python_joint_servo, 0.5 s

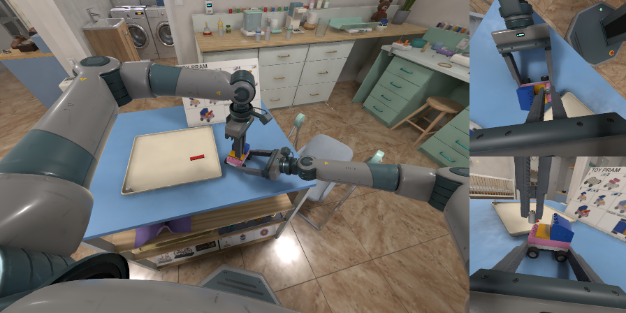R joints 71 35 -104 104 -29 0 -84, 594 67 821, 25 91 -34, 96 -27 0, 95. L joints 93 28 -95 109 -89 86 -24, 556 83 907, 0 0 -100, -97 26 0, 15. Torso joints 656. Base. Head 12 49. Camera 132 15 1378, 64 13 -75, 20 -98 0
right.servo_j([1.231, 0.610, -1.823, 1.809, -0.509, -0.007, -1.461])
right.gripper.move(0.095)
left.servo_j([1.628, 0.482, -1.653, 1.894, -1.547, 1.503, -0.425])
left.gripper.move(0.015)
torso.move(0.656)
base.move(0.000, 0.000, 0.000)
head.move(0.202, 0.851)

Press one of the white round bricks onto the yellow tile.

right.servo_j([1.231, 0.610, -1.824, 1.808, -0.510, -0.006, -1.462])
right.gripper.move(0.085)
left.servo_j([1.610, 0.479, -1.671, 1.888, -1.569, 1.485, -0.434])
left.gripper.move(0.000)
base.move(0.000, 0.000, -0.001)
